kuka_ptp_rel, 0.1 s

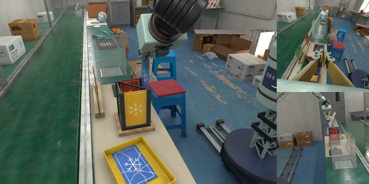R joints -22 52 82 -51 80 -43, 875 57 318, 0 -82 -57, -100 0 0, 1. Torso joints 160. Base. Camera 1063 739 551, -20 -85 -49, -97 24 -2

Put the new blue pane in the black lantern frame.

PTP_REL {A1 0.02, A2 1.12, A3 0.12, A4 -0.20, A5 -0.78, A6 0.97}
GRIP(0.5)
